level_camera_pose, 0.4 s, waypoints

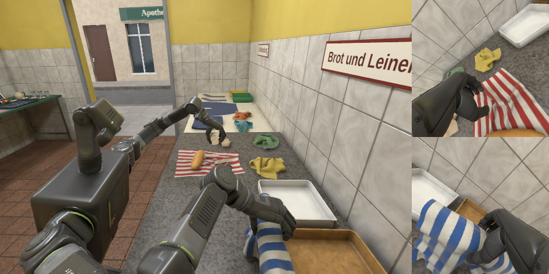R 174 463 405, 26 96 -2, 96 -26 -7, 60, tips 16 -4 124, 21 72 125, 4 72 125, -13 70 122, -28 68 109. L 37 462 970, 0 100 0, -100 0 -4, 35, tips 15 -22 124, 21 -72 125, 4 -72 125, -12 -72 122, -27 -75 109. Base. Camera 604, -1 41 91, 100 3 0
R543616351526596498596474493060t500500500i500500500m500500500r500500500l500500500 L509615493500600500400500496035t500500500i500500500m500500500r500500500l500500500 B500500500

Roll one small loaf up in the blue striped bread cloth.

R543616351527596498596473493046t500512502i500493499m500499500r500498499 L509615492500600500400500496035t500501500
